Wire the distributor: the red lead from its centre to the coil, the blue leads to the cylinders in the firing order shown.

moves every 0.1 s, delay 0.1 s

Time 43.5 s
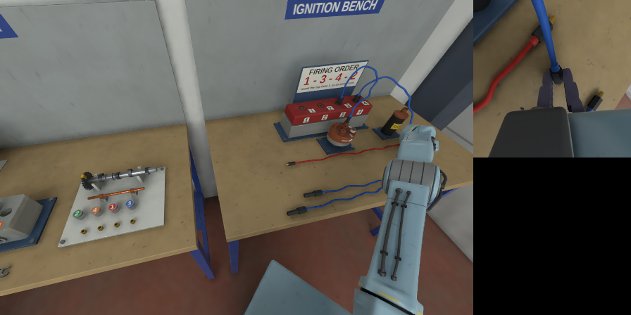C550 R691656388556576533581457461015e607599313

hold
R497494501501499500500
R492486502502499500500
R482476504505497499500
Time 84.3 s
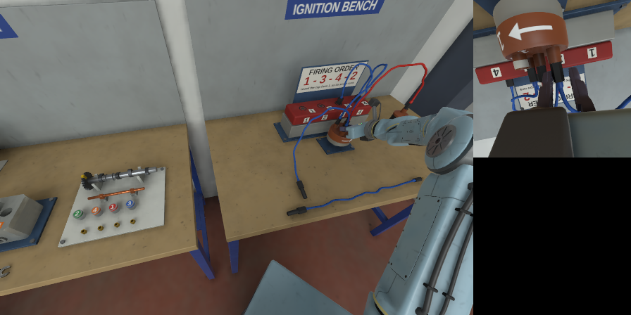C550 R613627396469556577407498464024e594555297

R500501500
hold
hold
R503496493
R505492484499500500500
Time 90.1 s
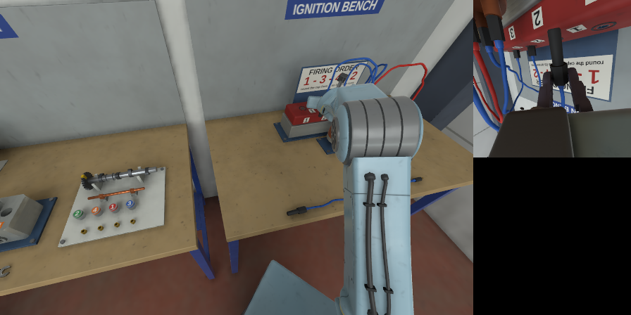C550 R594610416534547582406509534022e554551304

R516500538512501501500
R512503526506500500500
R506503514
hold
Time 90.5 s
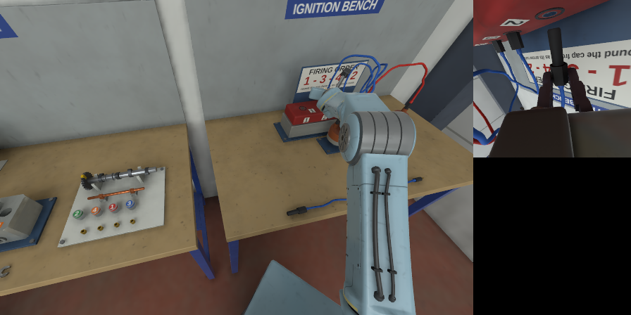C550 R601608432535531588407501536022e564563313

hold
hold
hold
hold
R500504500501500498500
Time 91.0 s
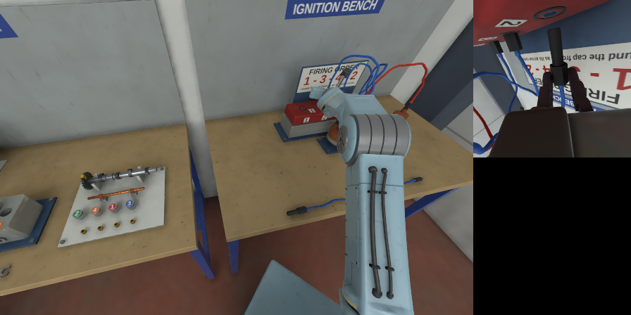C550 R602609433535531588407501536022e565565314

R499508500502499496500
R499511500502499496500
R500511500
R500513500
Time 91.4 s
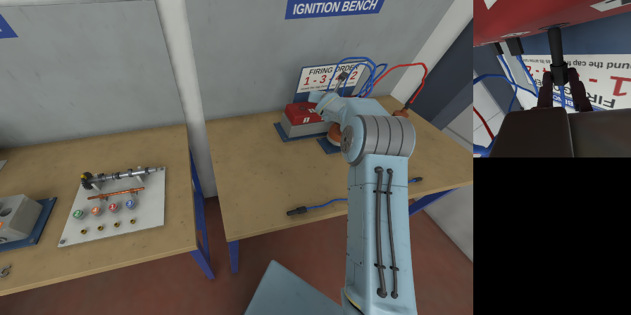C550 R601612433536527589407505536022e567566314

R501514500e510505502
R500513500499500500500e509505502
R500512500499500499500e506506502
R500517500
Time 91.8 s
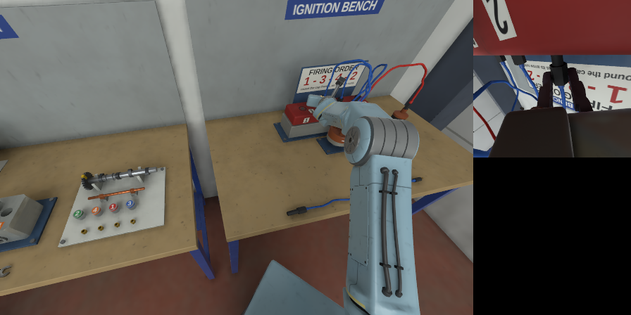C550 R601617434536527590407505536022e571568315

R501518500498500500500
R502521500497500501500
R502526501496500501500
R502529501495500500500
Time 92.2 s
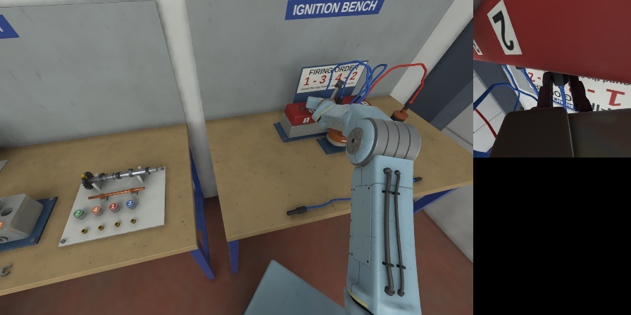C550 R601620434535526590407504536022e573569316

R501523501495500499500
R501522501
R501520501495500498500
R501514500496500498500
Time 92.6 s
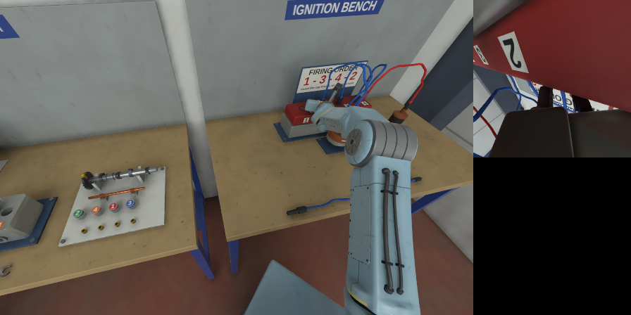C550 R601622434535527590407504536022e573571317

R502508500497500499500
R502503500498499500500
R501499500
R501498500
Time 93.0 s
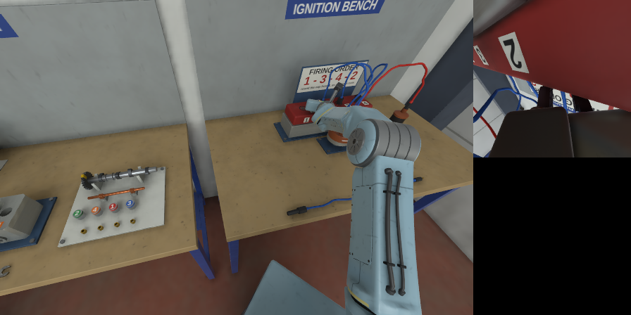C550 R601622433535527590406504535022e574570316

R501498500499500499500
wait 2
R501498500500500499510
R501498500500500499509
hold
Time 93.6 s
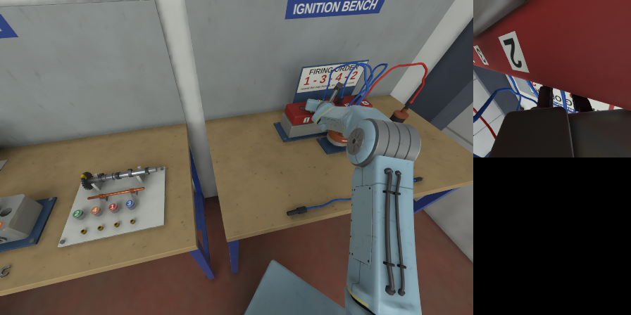C550 R601622433535528590406504535022e573570316

hold
R500501500
R502502499
hold
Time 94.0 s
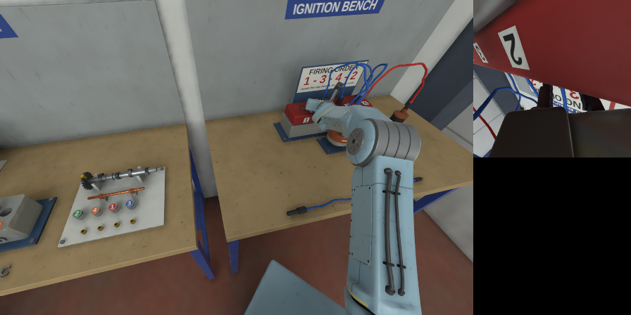C550 R601621433535527590406505535031e573570316

hold
R500500500
hold
hold
R498500500500500500469
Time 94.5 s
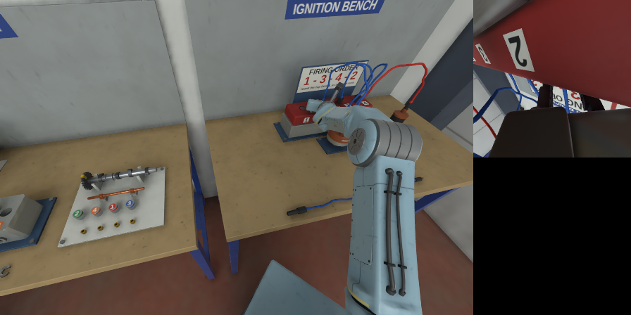C550 R602622433535527590406505535031e574570316

R497500501
hold
hold
hold
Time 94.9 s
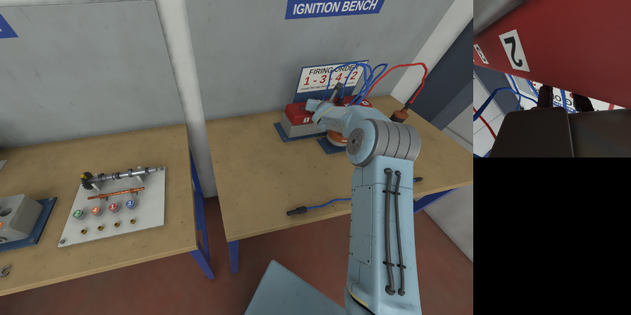C550 R601622433535527590406505535023e573570316

R501504500500500501500
R501508500
R500512500498500501500
R500516501496500499500
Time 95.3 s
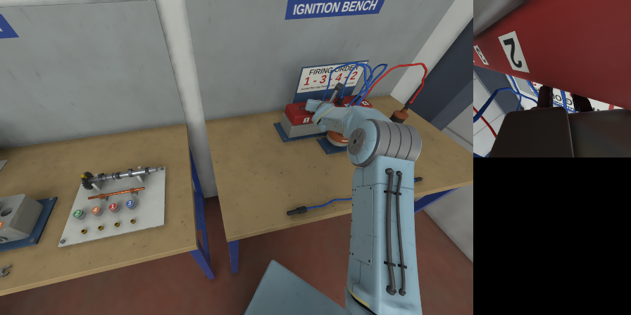C550 R601622434535527590406504535022e574570316

R500520501
R500523501496500498500
R500524501497500498500
R500522501497500499500
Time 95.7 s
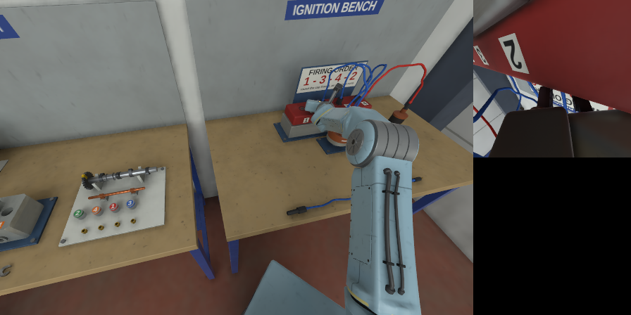C550 R601622434535526590407504536022e574571317

R501516500497500500500
R501508500
R501504500497500500500
R501501500498500500500
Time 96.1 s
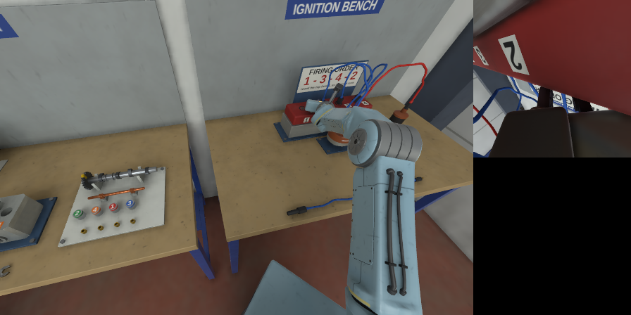C550 R601622433535526590407504535022e575571316

R501500500
R500500500499500500500
hold
hold
R500499500500500500500
R500498500501500500500
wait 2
